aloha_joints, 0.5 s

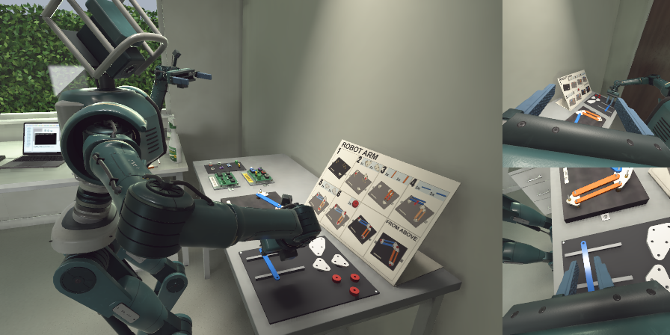R joints 83 75 -104 96 -51 62 -88, 409 -302 61, -3 64 -77, 100 3 -1, 29. L joints 5 57 56 132 -56 71 -15, 305 278 453, 59 -81 -7, -81 -58 -12, 110. Torso joints 374. Base. Camera 170 -864 523, 28 89 -36, 96 -29 2
[0.092, 0.999, 0.971, 2.312, -0.972, 1.239, -0.255, 1.00, 1.453, 1.308, -1.822, 1.679, -0.890, 1.077, -1.537, 0.26, 0.374, 0.000, 0.000, 0.000]

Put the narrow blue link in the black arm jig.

[0.092, 1.000, 0.971, 2.312, -0.972, 1.239, -0.254, 1.00, 1.427, 1.316, -1.826, 1.670, -0.887, 1.055, -1.561, 0.26, 0.374, 0.000, 0.000, 0.000]
